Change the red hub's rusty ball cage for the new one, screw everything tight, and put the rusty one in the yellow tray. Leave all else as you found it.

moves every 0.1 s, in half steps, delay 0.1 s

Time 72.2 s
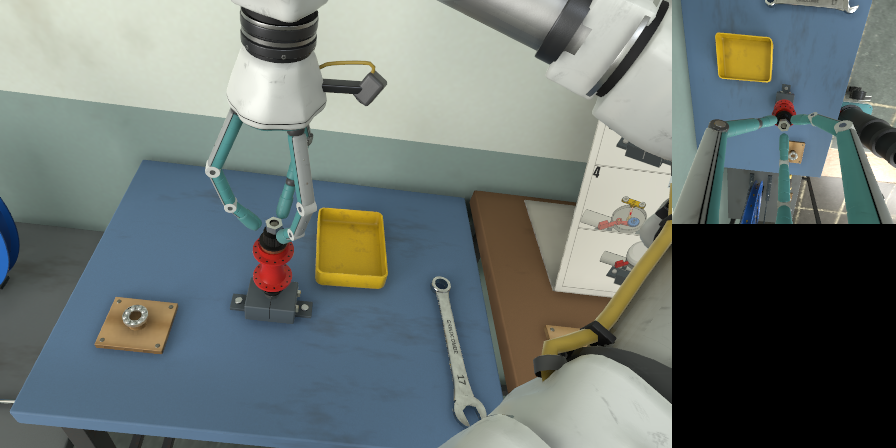C545 R493594343500600500448500415025t500481699i517509700m484509699e573535307

R497498500500646500500
R496496498500624500500
R498498497500598500500e502488493
R498498497500560500500
R498498497500530500500
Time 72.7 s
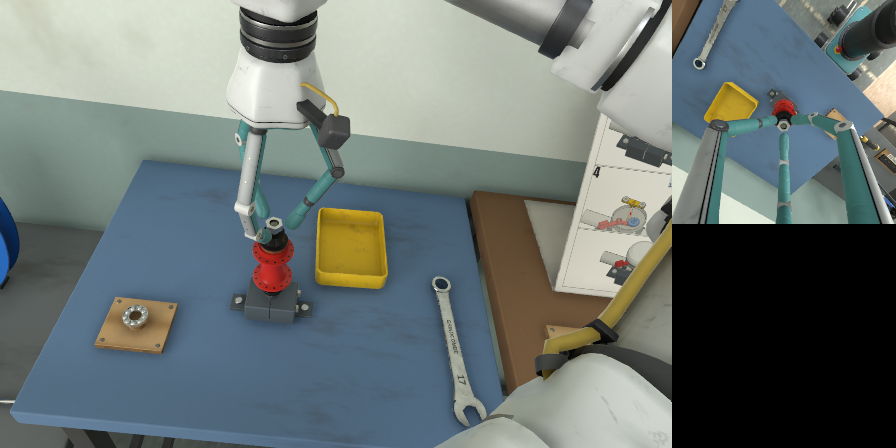C545 R493594344500600500400500493025t500481699i517509700m484509699e573533307

hold
hold
hold
R499496498500500500500
R499496498500498500500t500504500i495497499m503498500
R499498498500492500500
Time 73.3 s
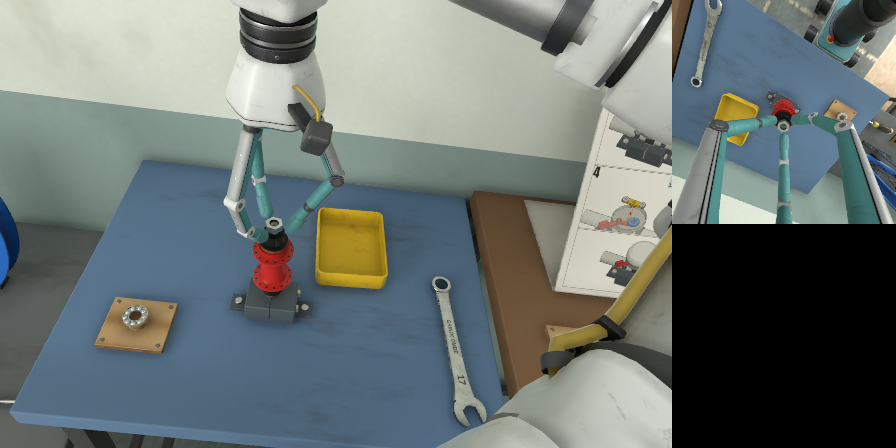C545 R493594343500600500400500506025t500481699i517509700m484509699e573532306

R498498497500474500500t500504501i495498500m503498501
R498498497500450500500t500504500i496498500m503498500
R498498497500420500500t500505500i496498500m504498500
R499498498500388500500t500501500i499500500m504498500
R499498498500364500500t500503499i497498499m503499499
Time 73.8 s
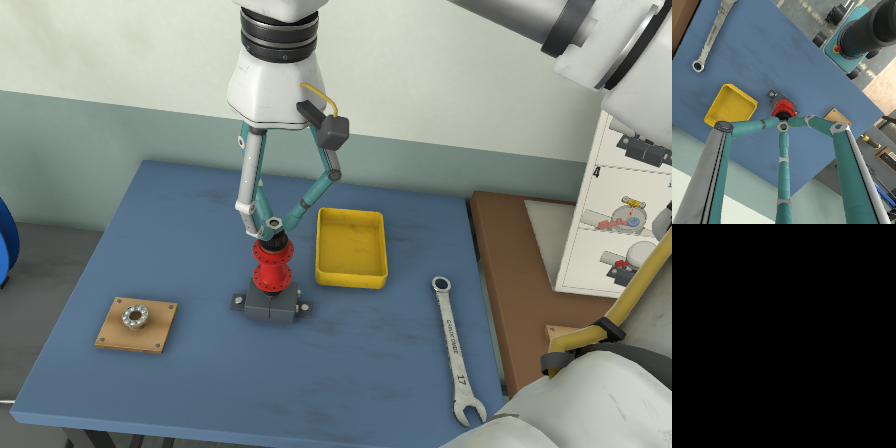C545 R493594343500600500402500483015t500486700i511507700m488507699e573533306

R497498500500352500500t500507497i492494497m508496497
R496498498502348499500t500511495i487490494m513494494e503512500
R496496498502346499500t500512496i486490494m514493495
R498496497502346499500i486490494
R498496497500346500500m513494495
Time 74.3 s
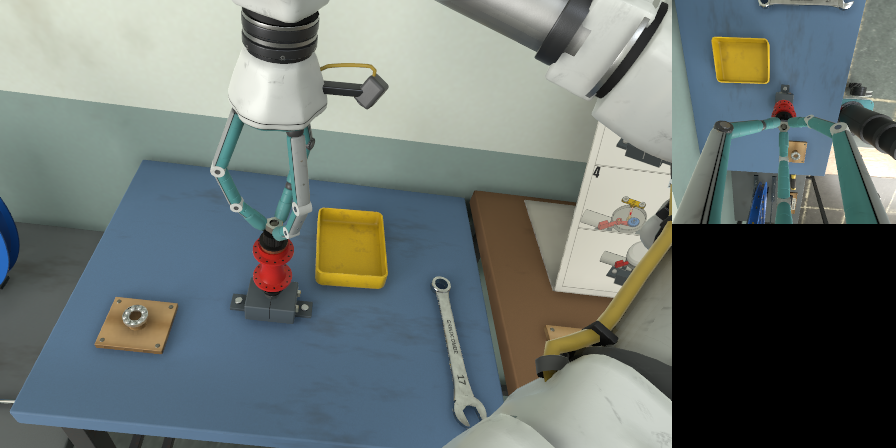C545 R494595343500600500462500407013t500487699i510507699m489506699e573536307

R498496497500346500500e503510498
R496496498500346500500
R496496498500344500500
R498496497500344500500
R498496497500344500500e502508499
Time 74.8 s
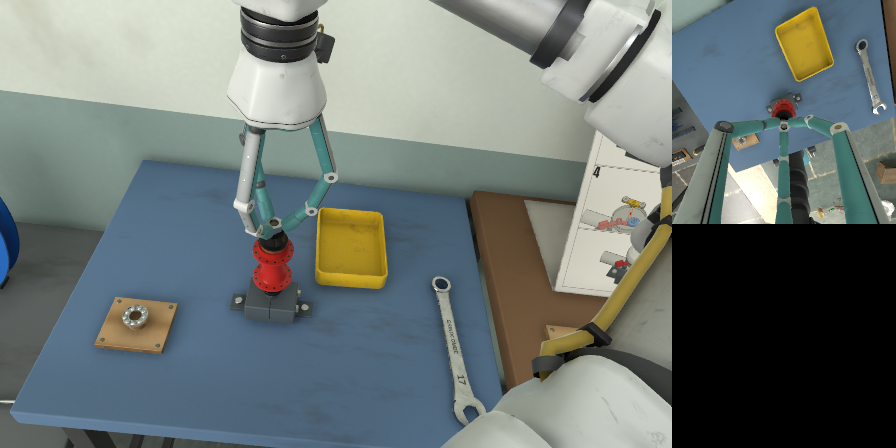C545 R493594344500600500565500424012t500488699i510507700m489506699e573538308

R498496497500346500500
R498496497500346500500
R498496497500346500500
R498496497500346500500
R498496497500346500500t500510497i487489494m513494495e505510496
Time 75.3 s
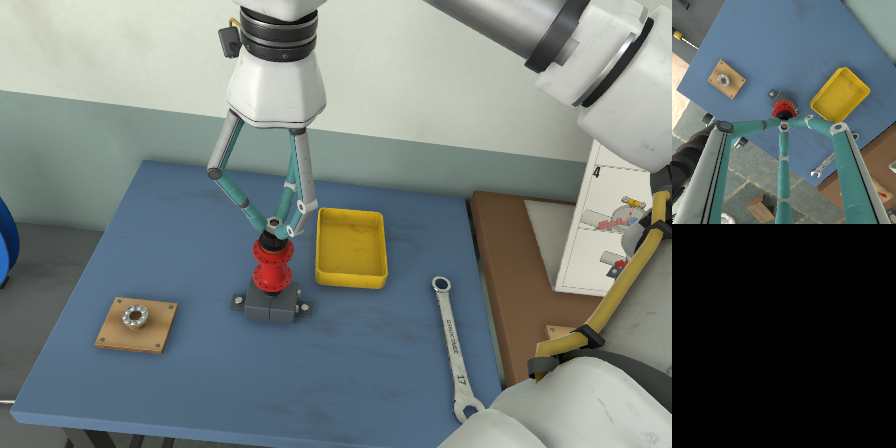C545 R494594343500600500597500523012t500488699i510507700m489506699e572540309

R498496497500346500500
R498496497500346500500
R498496497500358500500
R496496498500384500500
R496496498500418500500e505504496
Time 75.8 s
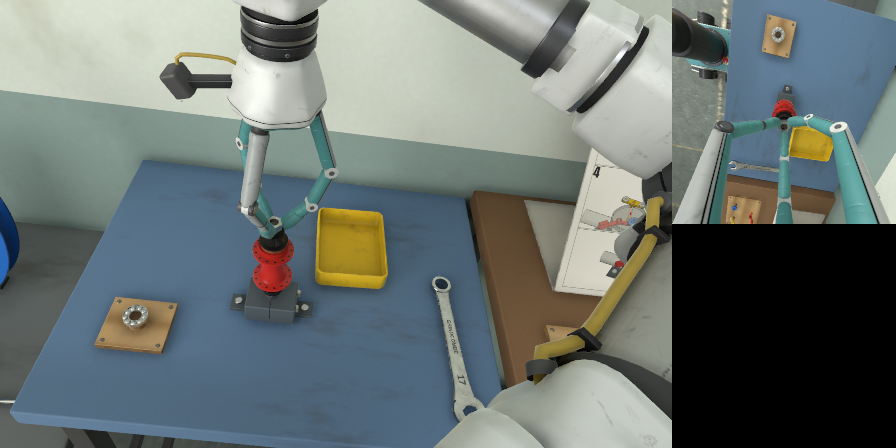C545 R494594343500600500525500597012t500488699i511506700m490507699e572542309

R496494498
R498492497500480500500i485491494m512492495
hold
hold
hold
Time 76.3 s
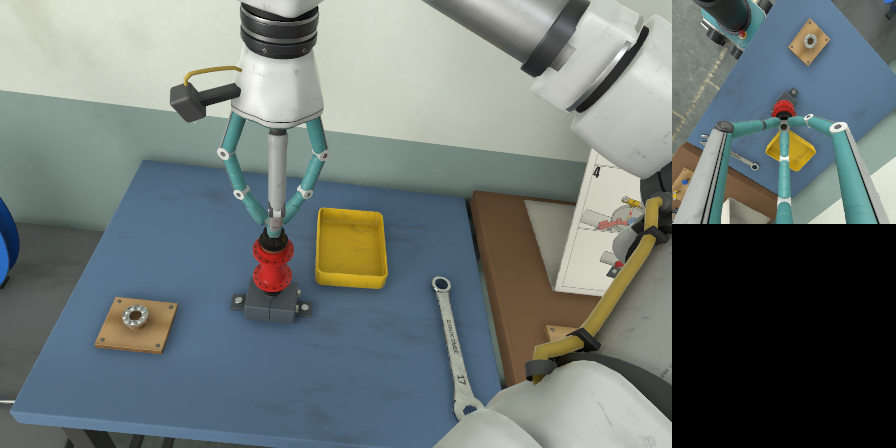C545 R493593343500600500489500599012t500488699i511506700m490507699e572542309

R497490500
R499482498
R502472496500502500500e507486492
R511470494500506500500e511472484
R534476489500526500500e529468462
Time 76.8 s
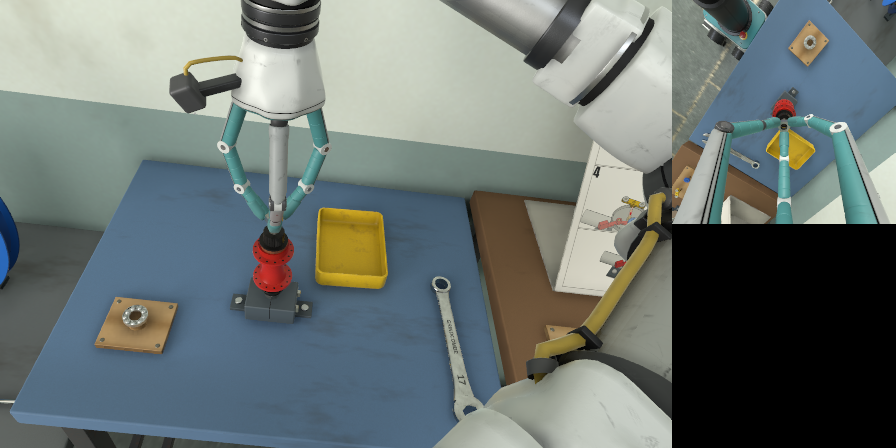C545 R494591343500600500489500599012t500488699i511506700m490507699e572541309

R556488484500552500500
R574504478500586500500
R580520479500612500500
R575540480500628500500
R567554482499636498500
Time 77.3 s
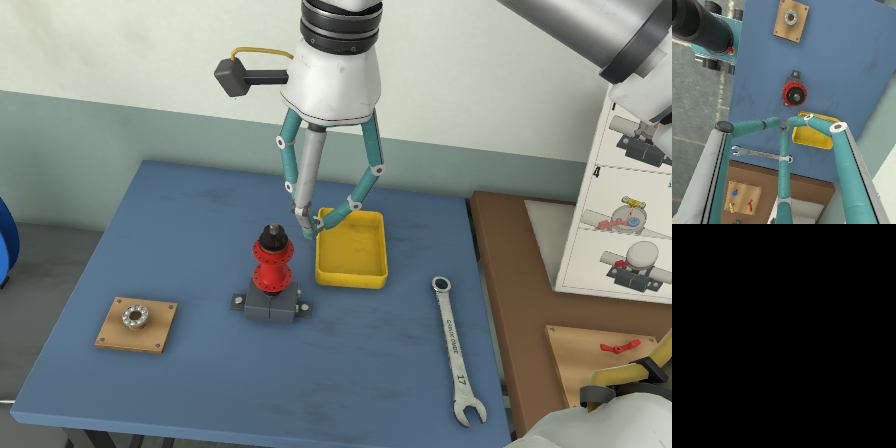C545 R506591340499600500538500592012t500488699i511506700m490507699e580538299

R553568484499638498500e542522437
R542578485499638498500
R536582488502638499500
R531584488502638499500
R530586490502640499500i485492494
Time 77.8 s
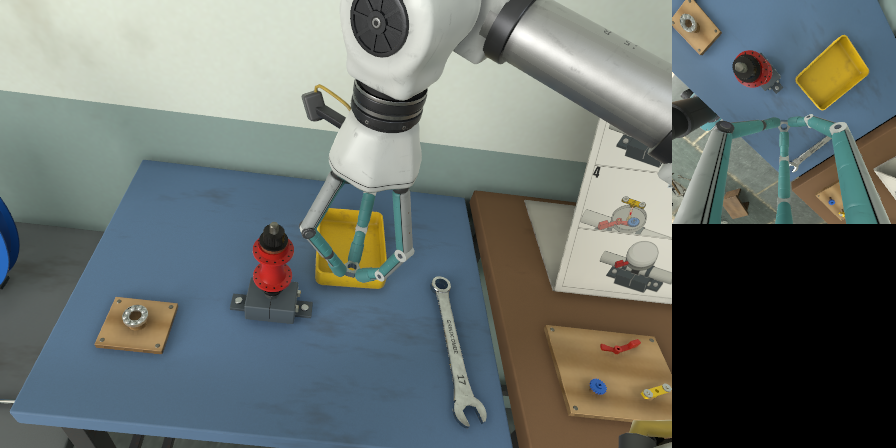C545 R517606337500600500598500520012t500488699i511506700m490507699e588543287

R527588492500638500500
R522590493500628500500
R517590492500610500500
R511578494500576500500
R505562496502542499500
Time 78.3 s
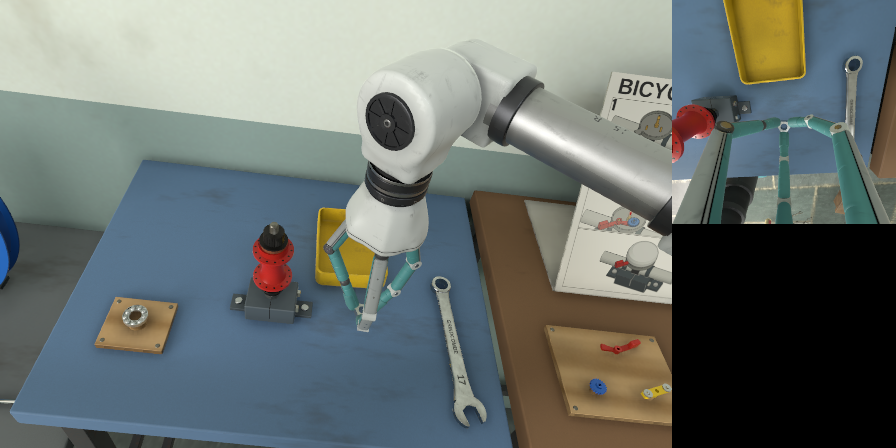C545 R522625336500600500576500436012t500488699i511507700m489506699e591549281

R502540499502518499500
R499526498
R499512498
Rt501510497i485491493
hold
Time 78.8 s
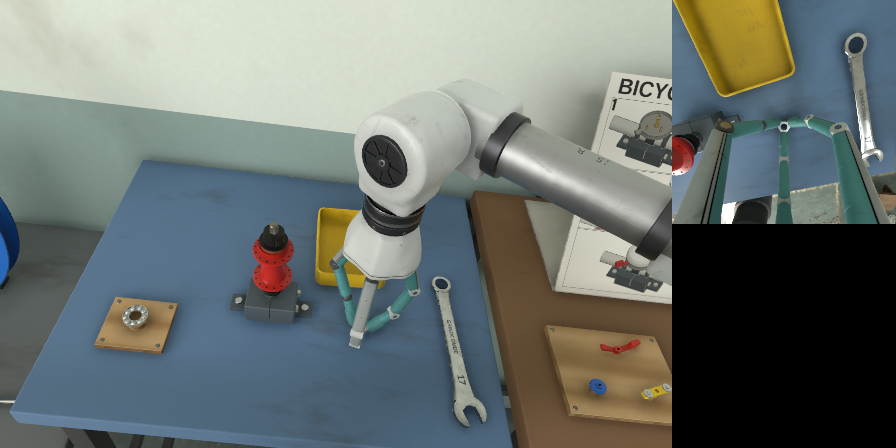C545 R523632336500600500568500426012t500488699i511507700m489506699e591552280

hold
Rt501507497i489493495m510495496
Rt500503499i496498499m503498499
Rt500499500i501500500m499500500
Rt500499500i501501500m499501500
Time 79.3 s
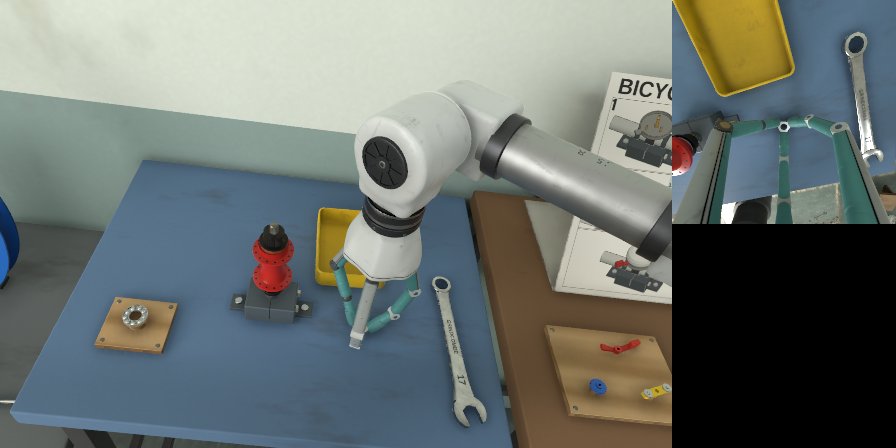C545 R523633336500600500568500426014t500487699i511507700m489507699e591552280

Rt500498500i501501500m498501500
Rt500498500i502501500m498501500
Rt500495500i505503500m495503500
Rt500492500i507504500m493504500
Ri506503500
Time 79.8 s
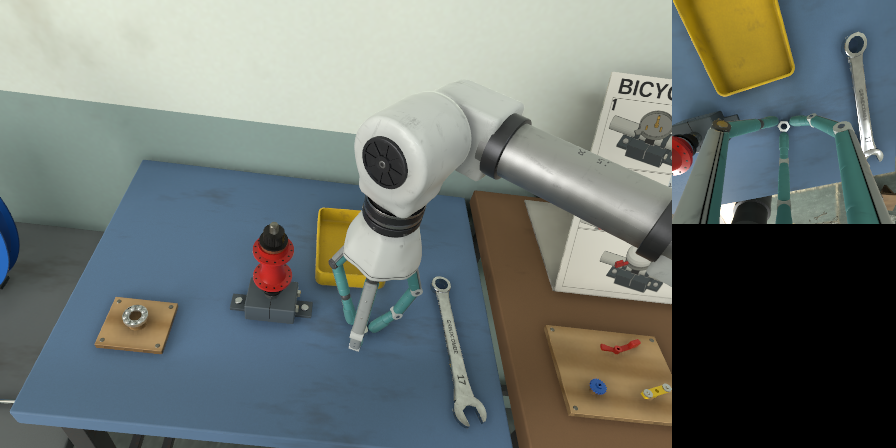C545 R523633336500600500568500426024t500482699i515509700m484509699e591552280

hold
R496496498
R496490498
R496478498
R497456500500504500500
R496434498500516500500
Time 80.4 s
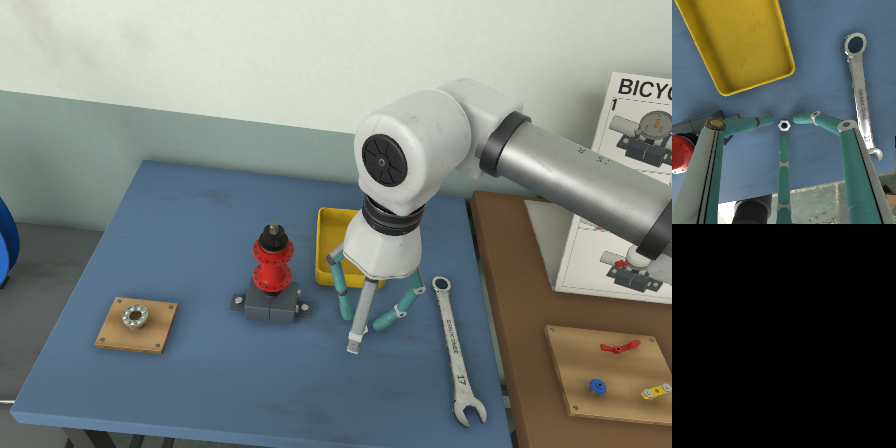C545 R523632336500600500568500426034t500477699i520512700m480512699e591552280

R490414500500552500500
R481404502500592500500e497472510
R474404505500622500500e490472523
R469408506500636500500e486470528
R465412507500640500500e484472532
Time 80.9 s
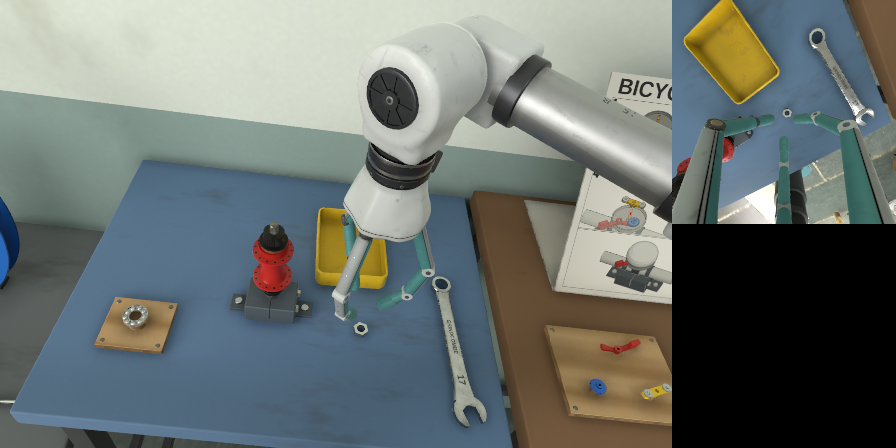C545 R521616337500600500532500405034t500477699i520512700m480512699e591547282

R462412507500642500500e481472535
R459414506500642500500e478470537
R456418509500642500500e475466540
R446426512500642500500e468464547
R437438513498640501500e462466552
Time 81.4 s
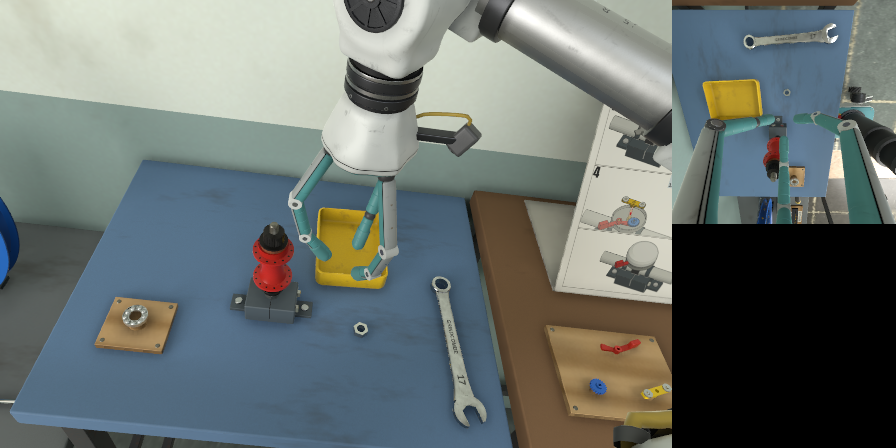C545 R514598338500600501438500422034t500477699i520512700m480512699e586541290

R428454515498636501500e456470557
R424468516500624500500e454472555
R428484515500598500500
R436494512500568500500
R453510508500538500500
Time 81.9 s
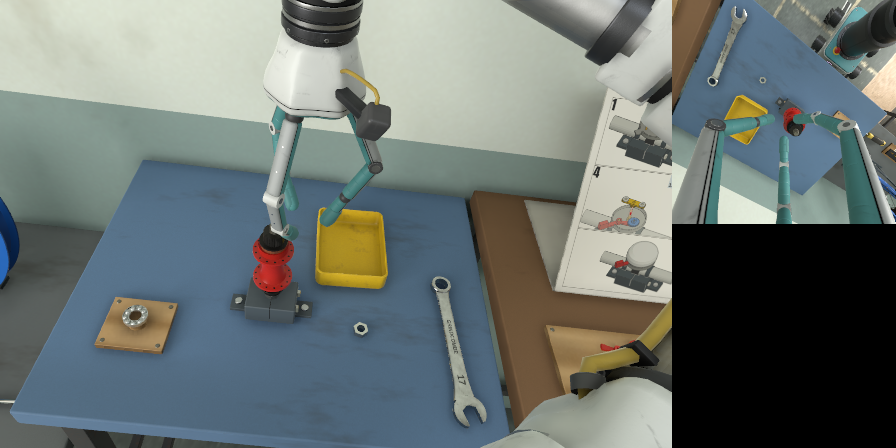C545 R500589342500600500400500502034t500477699i520512700m480512699e577534302

R468524504
R481534502
R490538500
R496536498
R499532498
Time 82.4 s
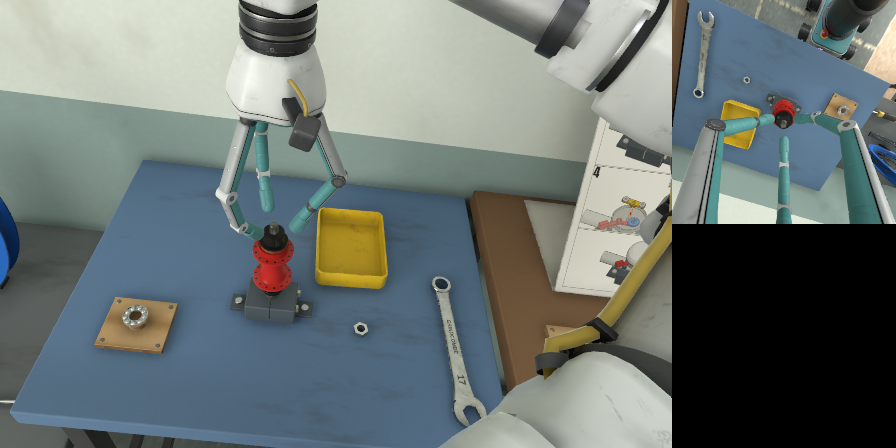C545 R493594343500600500402500518034t500477699i520512700m480512699e573535307

R499520498
R499510498
hold
hold
hold
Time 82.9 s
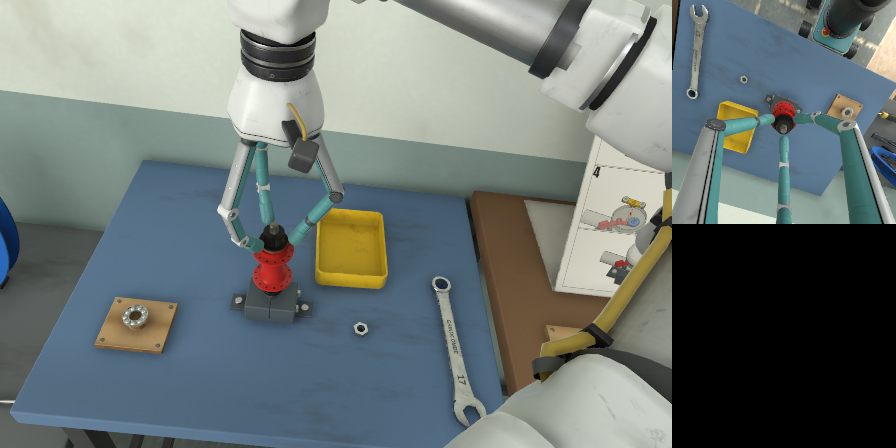C545 R493599343500600500402500518034t500477699i520512700m480512699e573537307

Rt500505500i495497500m504498500
R496498498500498500500
R496498498500494500500t500505500i495497500m504498500
R496498498500490500500t500505500i495497500m504498500
R499498498500478500500t500505500i495497500m504498500
R499498498500464500500t500499500i499499500m504498500
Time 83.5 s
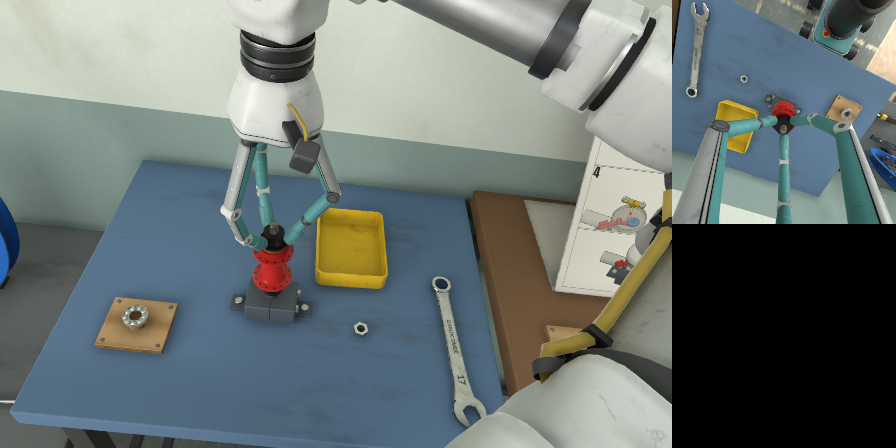C545 R493599343500600500401500516023t500482700i514508700m484509699e573537307

R499498498500442500500t500504499i496497498m503498499
R497498500500422500500t500509497i489492495m511494496
R498498497500396500500t500515495i482488492m516492493
R498496497500376500500t500512496i487488494m514495495e503502498
R496496498500360500500i489485494m516497495
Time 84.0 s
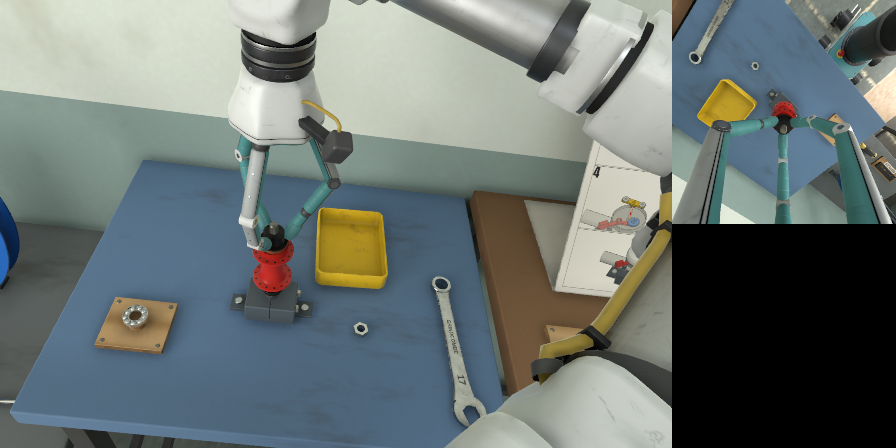C545 R493599343500600500404500473019t500484699i511511699m485506699e573539307

R497496500500354500500t500513496i490482494m520498494
R496496498500352500500t500515495i488480493m522499493
R498496497501352502500i488478492m522499493
R498496497500352500500t500514495i487480492m518498494
R500496497500352500500t500515495i483481491m518496494e506508495
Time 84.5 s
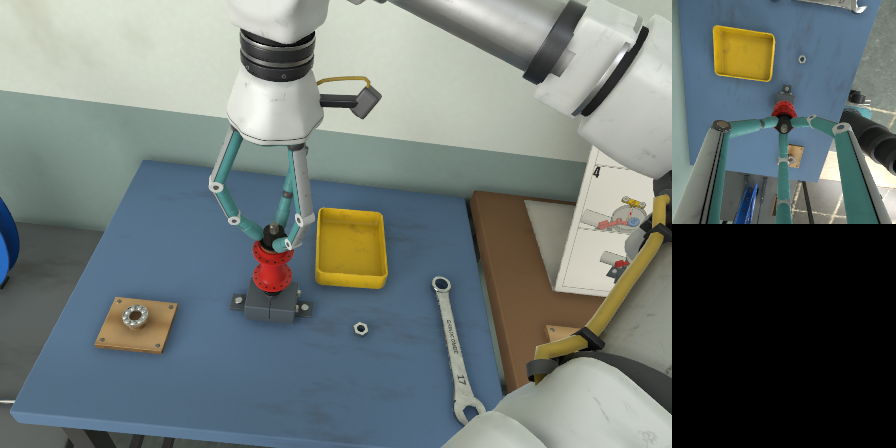C545 R493599344500600500471500404018t500484699i513510700m488507699e573540308

R500496497502352499500
R500496500501352502500m516494494
R500498500501352502500i482481491
R500498500500352500500e505506496
R498496501502352499500
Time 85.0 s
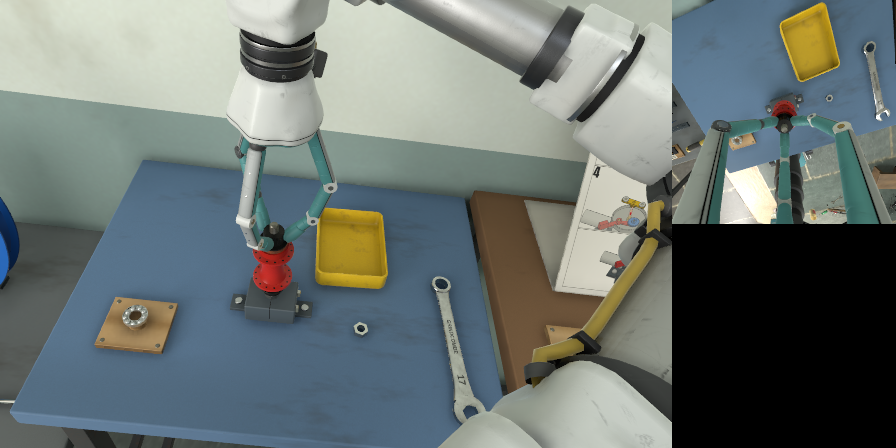C545 R493598343500600499569500428019t500484699i514509700m489508699e573542308

R498496501502352499500
R498496501500352500500
R496496501501352502500
R496496501501352502500e502506496
R496496501501352502500
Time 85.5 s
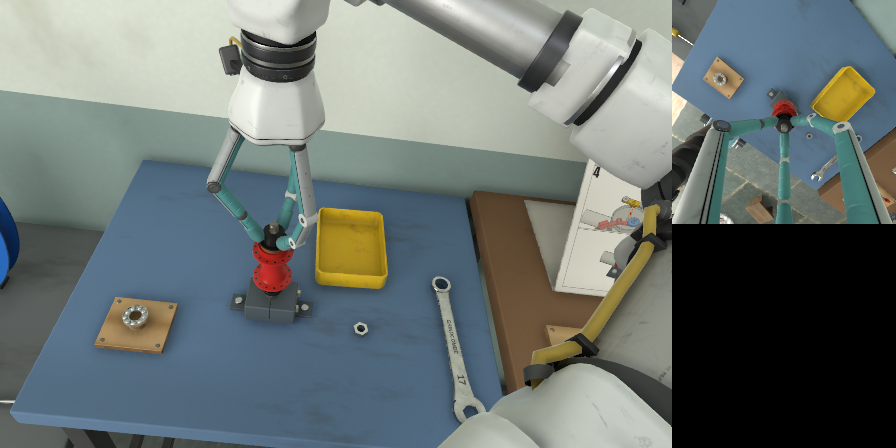C545 R494598343500600500597500524019t500484699i514509700m489508699e573543309

R494496499500352500500i483480491m516495494
R494496499500352500500
R494496499500352500500
R493496498500352500500e503504498
R493496498500352500500
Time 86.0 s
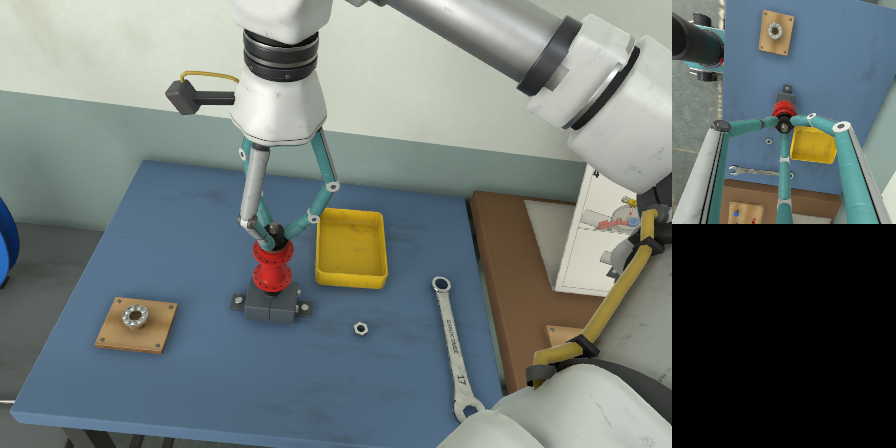C545 R494598343500600500538500593019t500484699i514509700m489508699e572545309

R493496498500356500500
R494496495500374500500
R494496495500400500500
R494498495500438500500m515495495
hold
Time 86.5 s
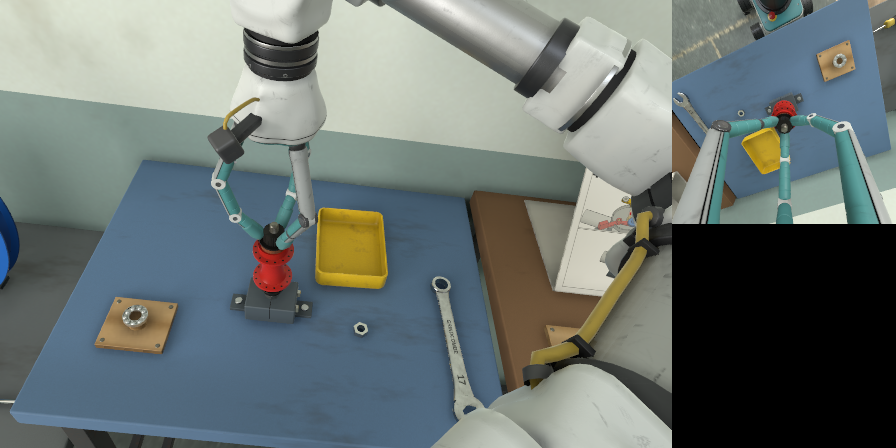C545 R494598344500600500439500579019t500484699i514509700m489508699e572546309

Ri481481490m514494495
hold
hold
R498498497
hold
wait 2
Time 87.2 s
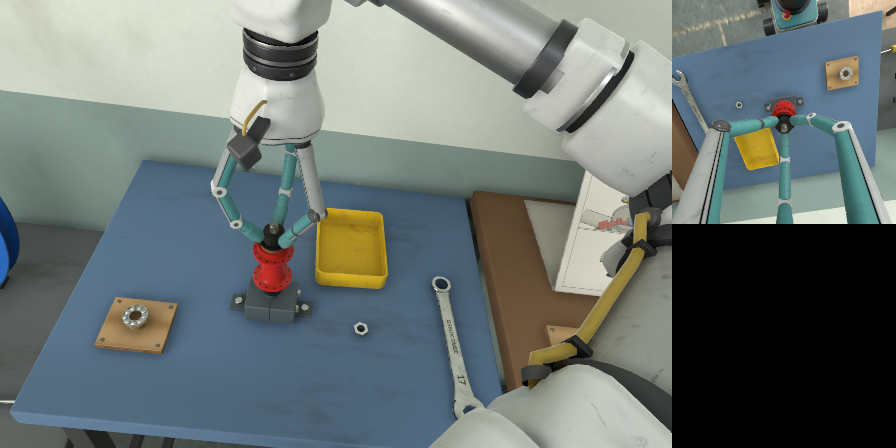C545 R494598344500600500428500570019t500484699i514508700m489509699e572546309

R498498497500500500500t501515495m513493495
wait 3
Rt501514495i481484491m512494495
R496498495500506500500t500507498i491492496m506497498
R496496495500516500500t500499500i500499500m500500501
R495496494500538500500i501500500m499500500
R496498495500564500500t500498500i502500500m499501500
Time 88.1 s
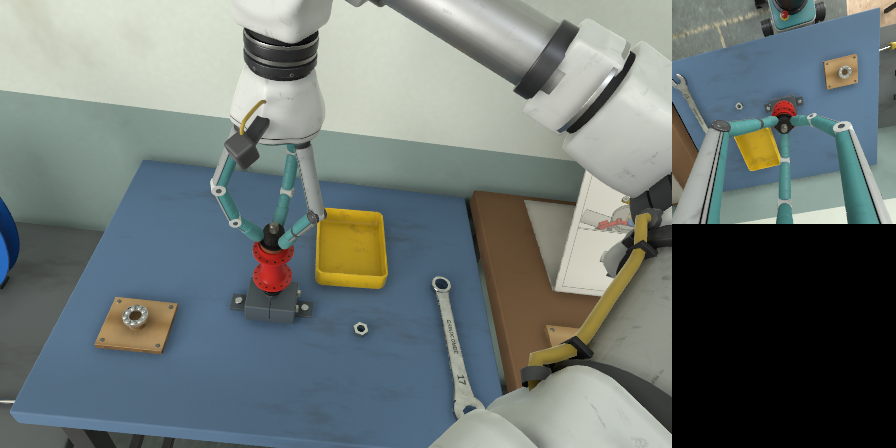C545 R494598344500600500432500573021t500483699i515509700m487509700e572546309

R496498495500598500500t500498500i502500500m499501499
R498498497500626500500t500497500i503502500m498501499
R499498498500644500500t500498500e502494496
R497498500500650500500i502501500
R497498500500652500500m498500500
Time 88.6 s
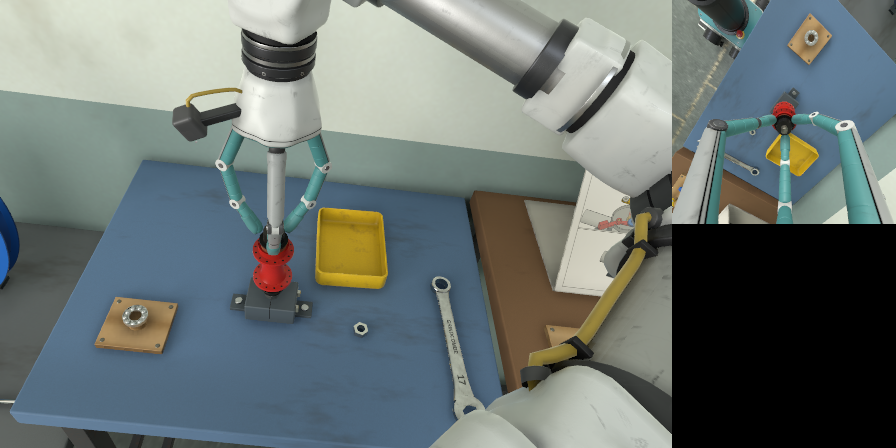C545 R493598343500600500502500600028t500479699i518510700m484511699e572546309

R499498498500654500500
R499496498500654500500t500499500e504490495
R498496497500654500500
R498496497500654500500m499499500
R498498497500654500500
